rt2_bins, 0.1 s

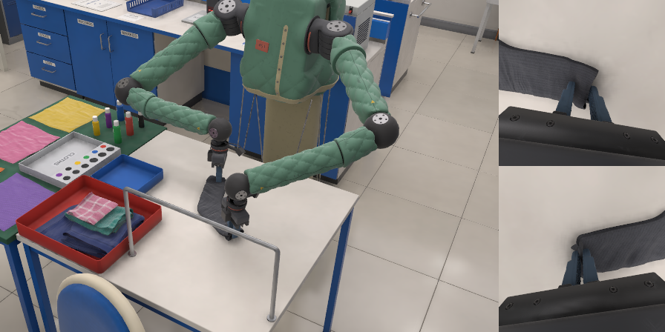R 588 18 25, 9 4 -99, 91 40 10, 6. L 828 223 23, -7 -11 -99, 51 85 -13, 25. Base. Camera 2056 918 1242, -74 -39 -56, -49 87 4

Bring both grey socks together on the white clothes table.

0 129 129 129 126 133 126 238 130 131 129 128 128 128 143 128 128 128
